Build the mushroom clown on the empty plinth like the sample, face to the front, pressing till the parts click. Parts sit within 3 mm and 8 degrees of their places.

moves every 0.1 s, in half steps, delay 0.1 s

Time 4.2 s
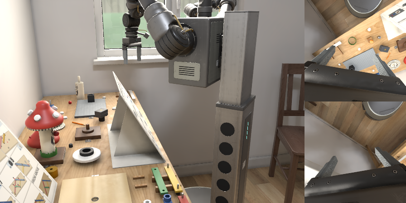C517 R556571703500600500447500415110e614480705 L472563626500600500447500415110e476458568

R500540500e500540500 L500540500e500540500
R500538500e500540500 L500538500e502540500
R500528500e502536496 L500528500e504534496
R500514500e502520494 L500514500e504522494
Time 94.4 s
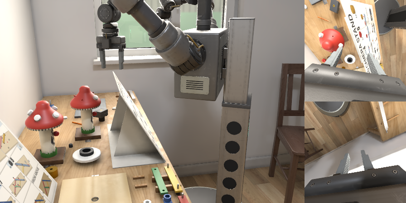C517 R515554702500600500400500505033e578474699 L457553538500600500593500464072e467473475

R500498500 L500500498
hold
hold
hold
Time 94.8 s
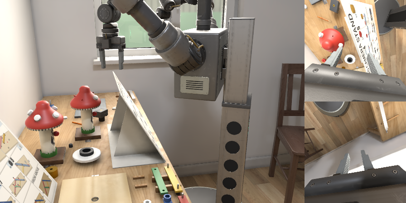C517 R515553701500600500400500505033e578473699 L457554537500600500593500464072e467473475

hold
L484500501500500500497
L466502506500498500492
L437512517500492502500
L411522528502484506493
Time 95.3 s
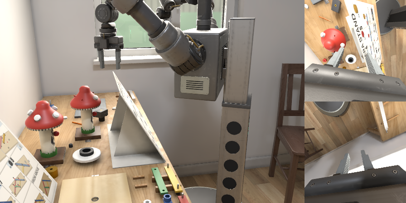C517 R515553701500600500400500505033e577473699 L454554538500600500594500465064e466474476

L394536539505470512500e462522546
L390548547507456518492
L393556551511444523500
L399564555515436525493
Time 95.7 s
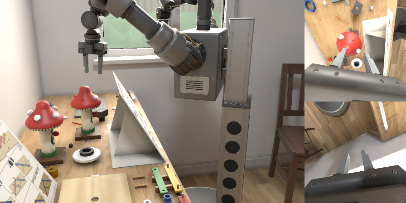C517 R515554701500600500400500505033e578473699 L433561546492600502599508485049e458479486

L407572560521432527500
L413578564525430527495
L421584566529428525500e457562560
L429586571533428526500
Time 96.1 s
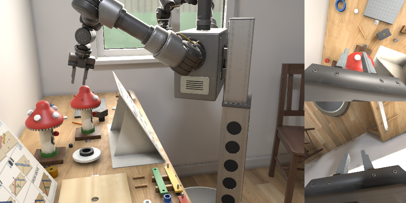C517 R515553701500600500400500505033e578473699 L412576558472596507591524535037e447490498

L439588571537432524500
L444590573541436522500
L451590572539444520500
L459590570537450520500
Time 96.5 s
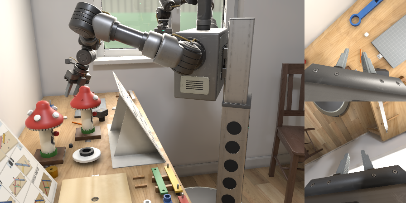C517 R515554702500600500400500505033e578473699 L398595573453587511557521580037e439507512

L471580563533460516500
L479566553527470511500e496566550
L486546535520480507500
L493528520512488505500
